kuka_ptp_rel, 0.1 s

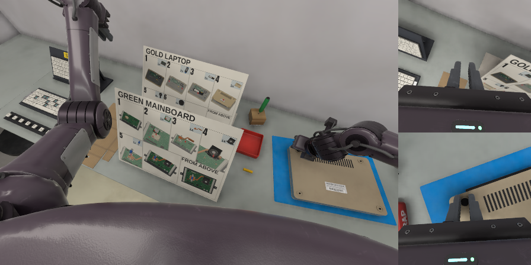R joints 69 79 -97 116 -47 -37 -44, 453 -365 47, 43 -16 -89, -35 -94 0, 14. L joints 59 14 1 67 47 -106 125, 693 391 314, 43 0 -90, 0 -100 0, 14. Torso joints 747. Base. Camera 124 6 643, 52 5 -85, 9 -100 0

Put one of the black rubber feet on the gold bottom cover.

R: PTP_REL {A1 -0.11, A2 -0.03, A3 -0.06, A4 -0.12, A5 0.24, A6 -0.01, A7 -0.16}
R: GRIP(0.0)
